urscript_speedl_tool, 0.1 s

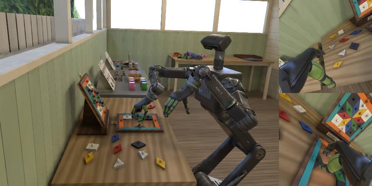R 22 587 1491, 0 100 2, -100 0 4, 31, tips 15 24 124, 23 70 125, 6 70 125, -10 40 66, -21 39 60. L 191 407 1119, 0 100 0, 97 0 25, 96, tips 15 12 123, 21 -106 124, 4 -106 125, -13 -107 122, -28 -104 102. Base. Camera 666, 1 27 96, 100 -3 0

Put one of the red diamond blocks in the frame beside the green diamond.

speedl(in_tool([0.000, 0.000, -0.012, 0.00, 0.00, 0.00]), a=5) # right
rq_move(171) # right
set_thumb([0.000, 0.000, 0.000]) # right
set_index([0.000, 0.000, 0.000]) # right
set_middle([0.000, 0.000, 0.000]) # right
set_ring([0.000, 0.000, 0.000]) # right
set_little([0.000, 0.000, 0.000]) # right
speedl(in_tool([0.000, 0.000, 0.000, 0.00, 0.00, 0.00]), a=5) # left
rq_move(0) # left
set_thumb([0.000, 0.000, 0.000]) # left
set_index([0.000, 0.000, 0.000]) # left
set_middle([0.000, 0.000, 0.000]) # left
set_ring([0.000, 0.000, 0.000]) # left
set_little([0.000, 0.000, 0.000]) # left
set_base([0.000, 0.000, 0.00])
